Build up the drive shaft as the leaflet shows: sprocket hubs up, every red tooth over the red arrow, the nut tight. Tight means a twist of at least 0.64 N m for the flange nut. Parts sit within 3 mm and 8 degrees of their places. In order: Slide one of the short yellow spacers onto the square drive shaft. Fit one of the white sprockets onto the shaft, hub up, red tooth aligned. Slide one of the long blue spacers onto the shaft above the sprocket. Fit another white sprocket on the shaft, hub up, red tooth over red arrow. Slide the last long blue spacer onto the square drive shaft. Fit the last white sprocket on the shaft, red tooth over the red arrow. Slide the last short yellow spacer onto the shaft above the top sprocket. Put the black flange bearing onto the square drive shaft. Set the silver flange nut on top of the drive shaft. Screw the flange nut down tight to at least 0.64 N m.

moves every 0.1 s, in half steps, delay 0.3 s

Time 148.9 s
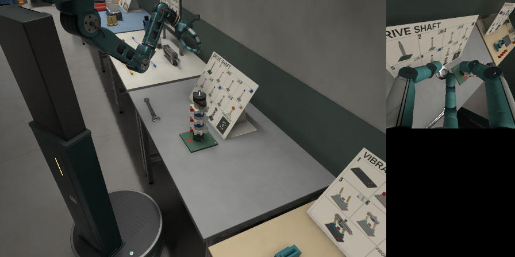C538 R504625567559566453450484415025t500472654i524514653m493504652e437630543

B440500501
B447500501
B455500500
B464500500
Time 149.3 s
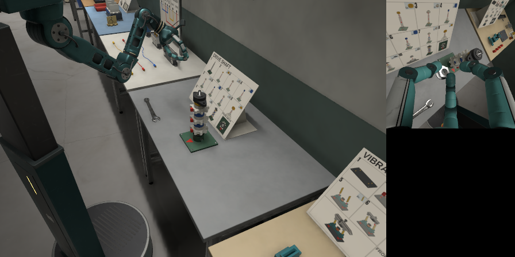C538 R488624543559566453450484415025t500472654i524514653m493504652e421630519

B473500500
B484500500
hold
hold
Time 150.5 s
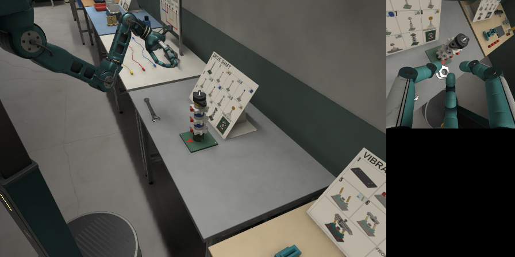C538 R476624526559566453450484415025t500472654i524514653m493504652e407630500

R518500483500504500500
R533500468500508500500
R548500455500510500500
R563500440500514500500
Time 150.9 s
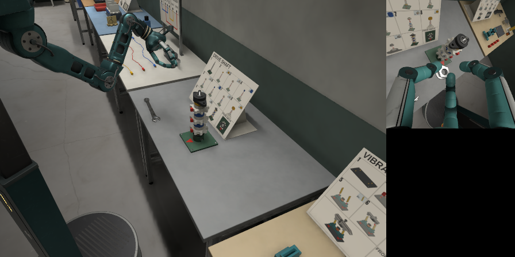C538 R477625526558566453449484415025t500472654i524514653m493504652e408630499

R571500431500516500500
R573500425500516500500
R573500425500516500500
R572502423499516498500
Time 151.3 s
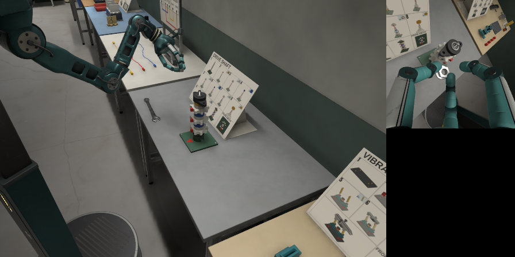C538 R488625515554566448442484420025t500472654i524514653m493504652e414629496

R567508426499516498500
R553522439502514499500
R537534456502512499500
R520534478
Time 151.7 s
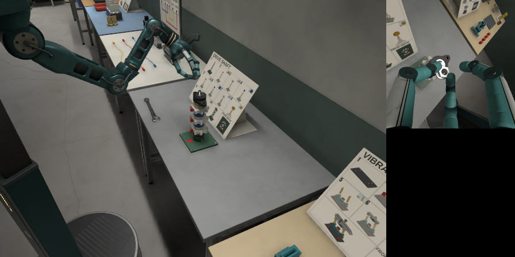C538 R501625501548566442434484427025t500472654i524514653m493504652e423627490

R505526493
R498514501500500500500
hold
hold
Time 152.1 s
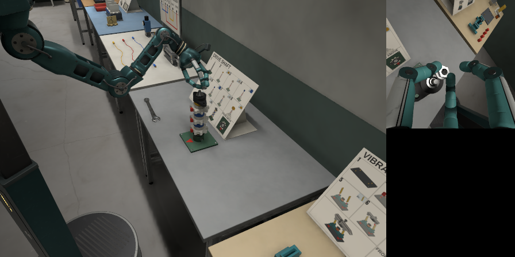C538 R510631491543566438428484433025t500472654i524514653m493504652e427627485

hold
hold
R498500501
R496500505
R494500506
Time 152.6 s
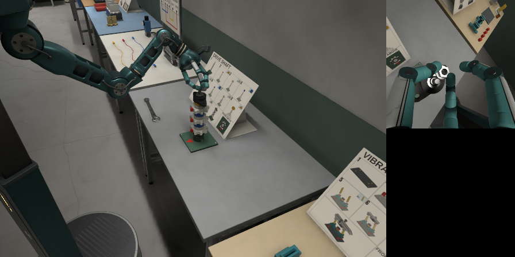C538 R510633491543566438428484433025t500472654i524514653m493504652e426628484

R492502507499500498500
R492502507
R492502507
R492502507
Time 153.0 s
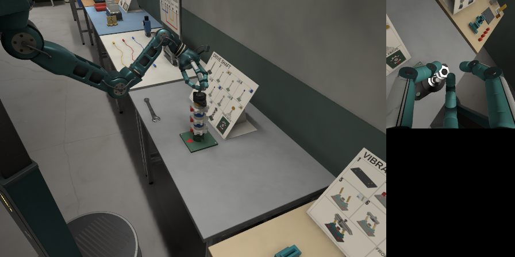C538 R509633492543566438428484433025t500472654i524514653m493504652e426628485

R490504508501500497500
R492506507
R493508504
R497510502
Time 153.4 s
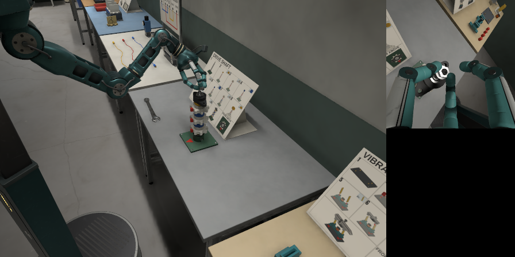C538 R507633494544565438428485433025t500472654i524514653m493504652e424629485

R498510501
R500512500
R500512500
R500510500
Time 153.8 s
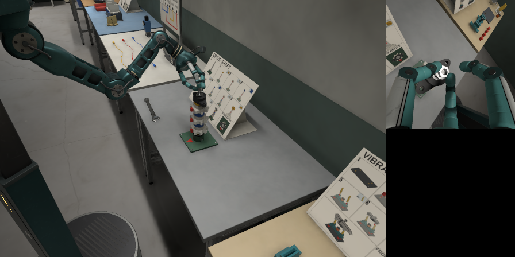C538 R506635494545565438428486433025t500472654i524514653m493504652e423630485

R500506500
R500504500
hold
hold
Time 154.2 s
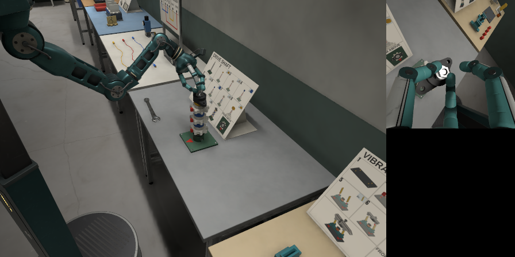C538 R506637494544565438428486433025t500472654i524514653m493504652e422631485

hold
Rt500485500m499500501
Rt500488499
Rt500488499m499501502
Rt500485498
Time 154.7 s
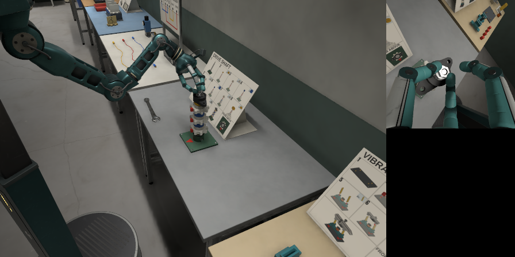C538 R506638494544565438428486433026t500472654i524514653m493504652e422631484

Rt500488500m500500501
Rt500493500m500500499
Rm500500498
hold
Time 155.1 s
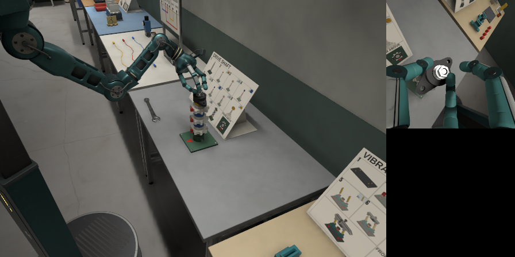C538 R506638494544565438428486433037t500456653i524514653m492504653e422631484

Rm500500498
Rm501499498
Rm502499499
Rm502499501
Rm503498501
R497496499m504497501
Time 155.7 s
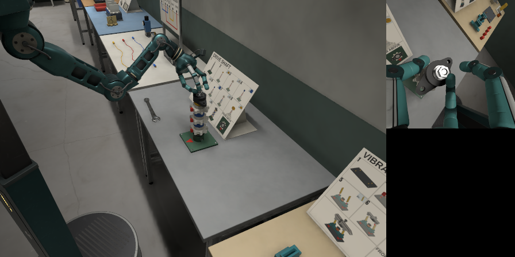C538 R506638494544565438428486433042t500449653i524514653m492504651e422631484

R493490499
R483484514m503499500
R474480531t500501500m499500500
R469476538t500503500m497502500
R470478537
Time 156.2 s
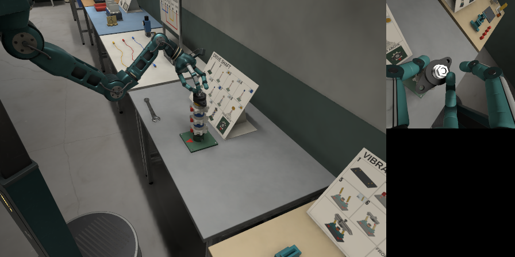C538 R506637494544565438428486433040t500449653i524514653m494503653e422631484

R477484529t500503500
R486490517
R495494507
hold
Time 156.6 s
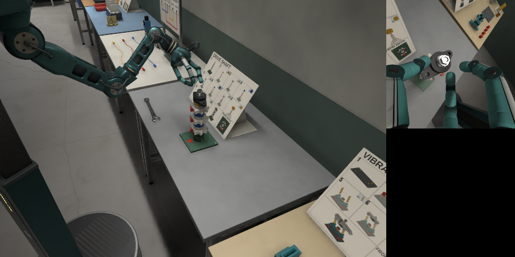C538 R500632501545565439428486432039t500451653i524514653m494504653e420630489

R500500500
hold
Rt500501499m499500500
Rt500495501i507504502m490506503
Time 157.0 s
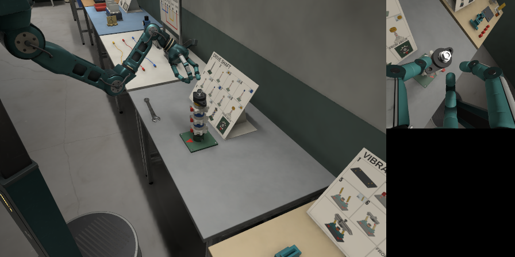C538 R498631503544565438428486433039t500453653i524514653m493504653e420629491

Rt500483503i523513505m469518507
Rt500471501i539522502m448530503
Rt500471498i540523497m449529498
Rt500482498i528516495m462522493
Rt500490498
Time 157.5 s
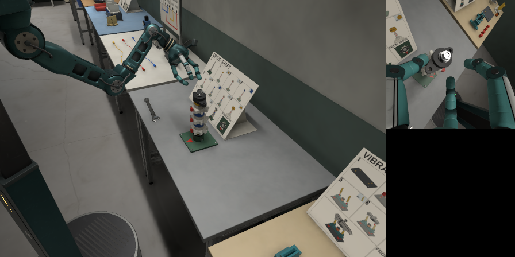C538 R498631504544565438428486433057t500446655i532518655m482510657e420629491

Rt500495499
hold
hold
R502498499503500501500t500507500i498499500m502499500
